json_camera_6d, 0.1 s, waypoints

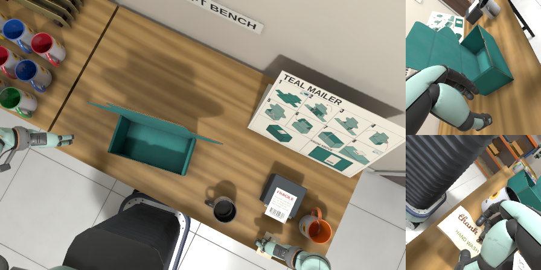R 224 374 990, 1 10 99, -94 -34 5, 28, tips 12 11 91, 13 68 91, 5 37 60. L -435 16 890, 0 -3 100, -100 5 0, 35, tips 12 -15 105, 17 -63 106, 4 -62 105. Base. Camera 1090, -1 -11 -99
{"right": {"position": [0.224, 0.374, 0.990], "rotation": [-0.347, 0.933, -0.094, -0.938, -0.344, 0.046], "gripper": 0.028, "thumb": [0.012, 0.011, 0.091], "index": [0.013, 0.068, 0.091], "middle": [0.005, 0.037, 0.060]}, "left": {"position": [-0.435, 0.016, 0.890], "rotation": [0.046, 0.999, 0.028, -0.999, 0.046, -0.001], "gripper": 0.035, "thumb": [0.012, -0.015, 0.105], "index": [0.017, -0.063, 0.106], "middle": [0.004, -0.062, 0.105]}, "base": [0.000, 0.000, 0.000]}

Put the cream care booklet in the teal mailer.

{"right": {"position": [0.213, 0.335, 0.904], "rotation": [-0.348, 0.933, -0.095, -0.938, -0.346, 0.040], "gripper": 0.027, "thumb": [0.013, 0.011, 0.091], "index": [0.014, 0.066, 0.091], "middle": [0.005, 0.037, 0.061]}, "left": {"position": [-0.435, 0.017, 0.890], "rotation": [0.038, 0.999, 0.036, -0.999, 0.037, 0.004], "gripper": 0.036, "thumb": [0.013, -0.015, 0.104], "index": [0.017, -0.064, 0.105], "middle": [0.004, -0.062, 0.105]}, "base": [0.000, 0.000, 0.000]}
